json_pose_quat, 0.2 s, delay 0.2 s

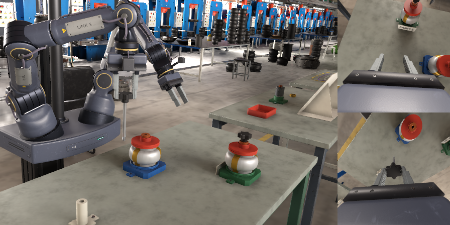R 525 -162 309, 0 0 -100, 60 80 0, 42. L 458 242 201, 60 6 -80, 10 -99 0, 55. Base. Camera 1200 -877 554, -56 78 -29, 80 60 6
{"right": {"position": [0.525, -0.162, 0.309], "rotation": [0.001, -0.318, -0.948, 0.001], "gripper": 0.042}, "left": {"position": [0.458, 0.242, 0.201], "rotation": [0.016, -0.947, -0.048, -0.317], "gripper": 0.055}, "base": [0.000, 0.000, 0.000]}

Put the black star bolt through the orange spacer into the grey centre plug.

{"right": {"position": [0.507, -0.095, 0.310], "rotation": [0.001, -0.051, -0.999, 0.000], "gripper": 0.030}}
